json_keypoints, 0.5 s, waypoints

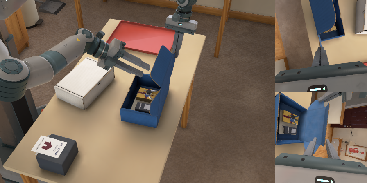R 689 -89 275, 80 26 -55, 57 -1 82, 40. L 766 155 186, -6 -24 -97, -100 7 4, 2. Base. Camera 967 -1016 1106, -22 68 -70, 95 30 -1
{"right": {"points": [593.3, -120.7, 340.1, 671.9, -89.0, 250.0, 705.9, -89.6, 299.4]}, "left": {"points": [773.1, 183.4, 302.4, 754.9, 155.4, 186.6, 776.7, 153.8, 185.6]}, "base": [0.0, 0.0, 0.000]}

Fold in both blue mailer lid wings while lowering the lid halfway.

{"right": {"points": [641.7, -194.0, 396.7, 659.1, -151.1, 282.0, 714.4, -153.6, 305.1]}, "left": {"points": [773.2, 183.9, 301.7, 755.0, 155.3, 186.1, 775.4, 153.7, 185.1]}, "base": [-0.1, 0.1, 0.000]}
